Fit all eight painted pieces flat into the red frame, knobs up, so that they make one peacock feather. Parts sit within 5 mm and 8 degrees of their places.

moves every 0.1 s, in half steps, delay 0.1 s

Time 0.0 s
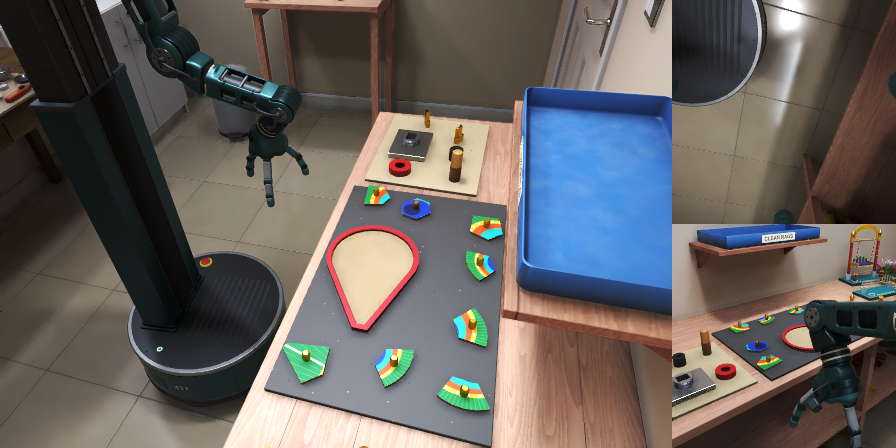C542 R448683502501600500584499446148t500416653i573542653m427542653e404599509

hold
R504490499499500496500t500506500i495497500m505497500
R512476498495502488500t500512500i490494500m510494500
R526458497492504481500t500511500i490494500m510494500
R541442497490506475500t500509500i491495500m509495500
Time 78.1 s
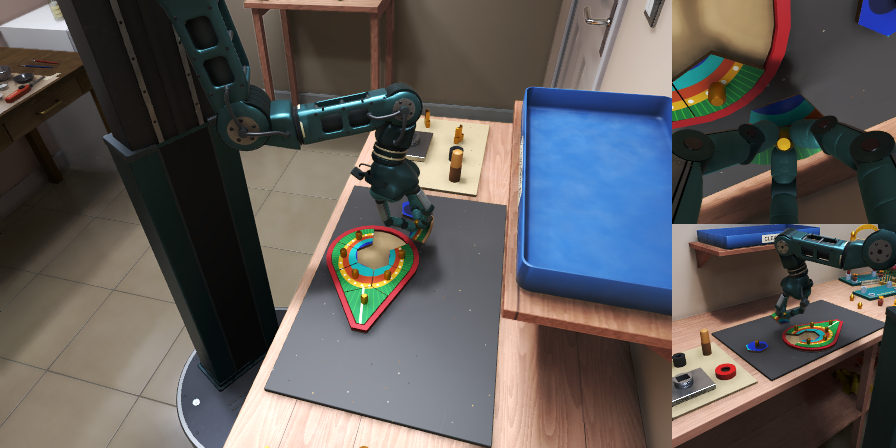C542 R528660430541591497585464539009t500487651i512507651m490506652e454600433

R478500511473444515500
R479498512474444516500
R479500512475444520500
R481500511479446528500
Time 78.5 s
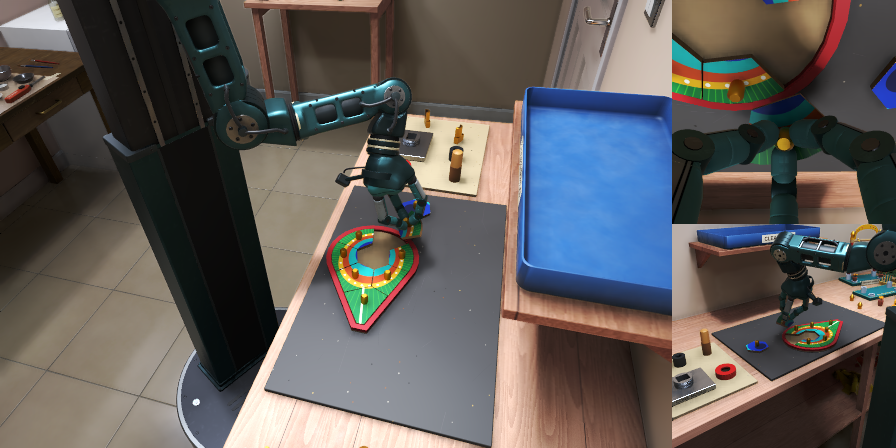C542 R523660432532595494564483575009t500487651i512507651m490506652e452600434

R483502511480448532500
R485504510481448537500
R486508512485450538500
R488508510488452539500
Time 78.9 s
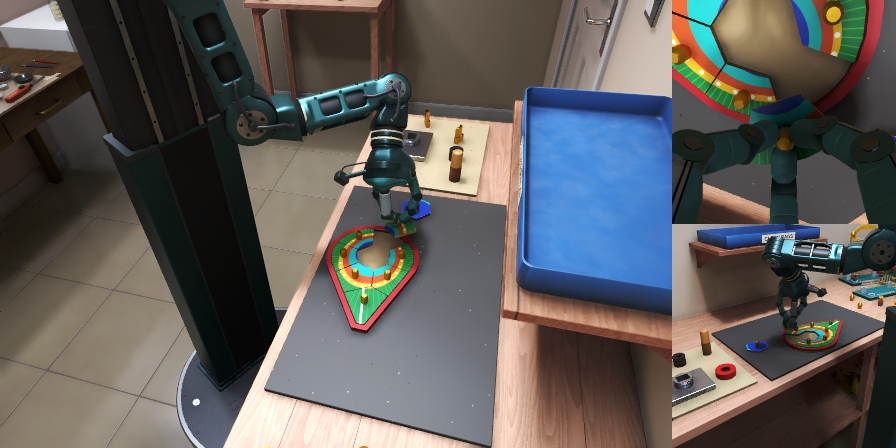C542 R519661434512599488532507594009t500487651i512507651m490506652e454600436

R488510510490456535500
R488520507493464529500
R491532505495472522500
R494534502497482515500
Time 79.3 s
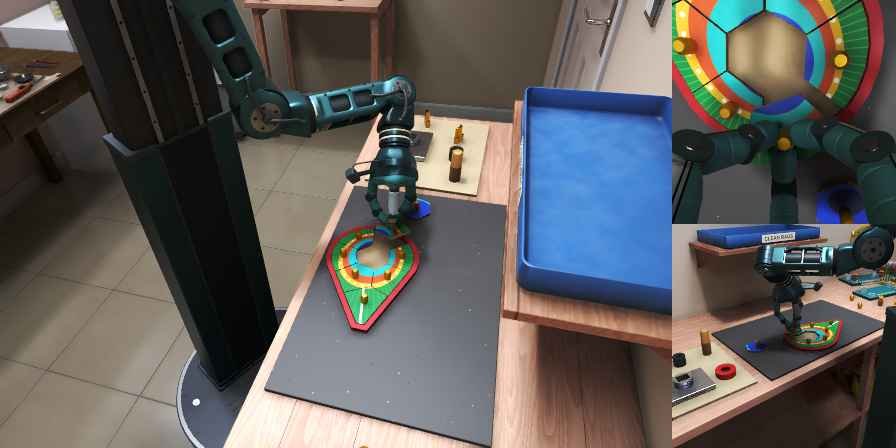C542 R516664436493598483501517598009t500487651i512507651m490506652e459599439

R497528503499490508500
R497518503
hold
R500500500
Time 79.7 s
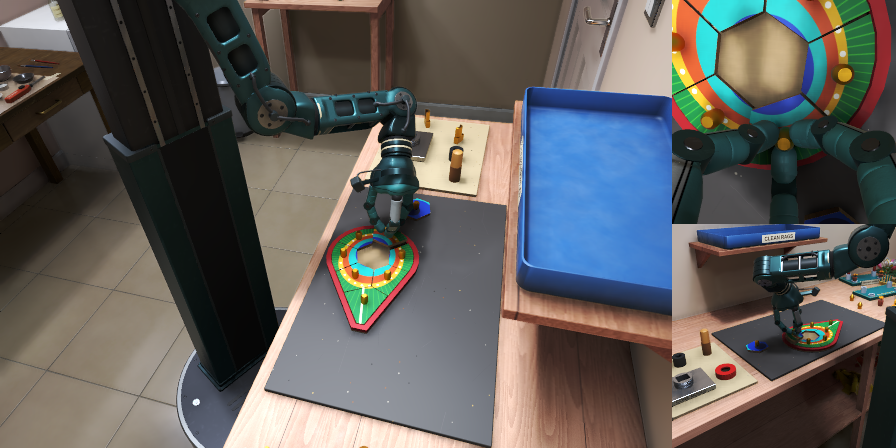C542 R515670436489598481493518598009t500487651i512507651m490506652e462598440

hold
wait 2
R502504499498498501500i485490491m514492492
R503508500498496504500
R501510502
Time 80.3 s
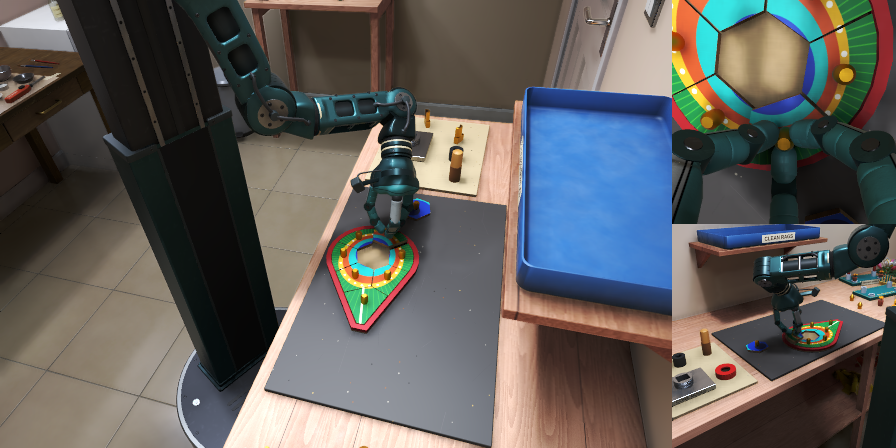C542 R515670436488597481493519598009t500487651i512507652m490506652e462598440

R501510502
R500510500i485490490
R501508502t500508496i489492493m511494494
R500506500t500503499i496497498m504498498
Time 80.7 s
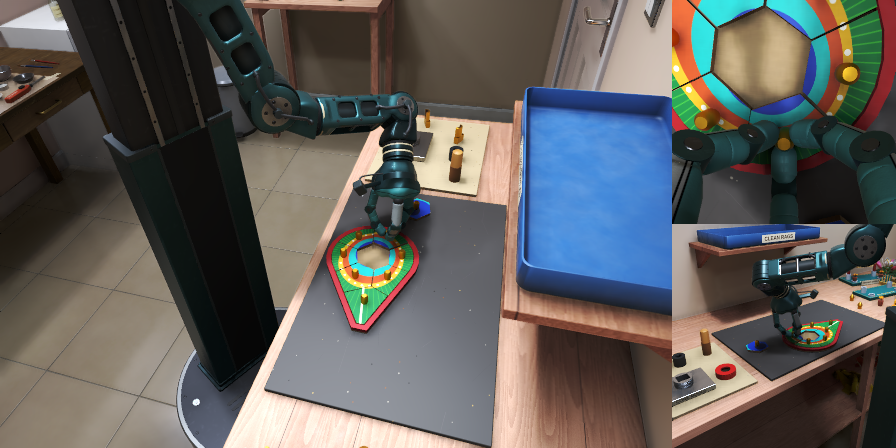C542 R515672436487597480492519598009t500487651i512507652m490506652e464597441

Rt500499500i501500500m499500500
R500498500t500499500m499501500
R500496500t500498500i501501500m499501500
Rt500498500i502501500m498501500
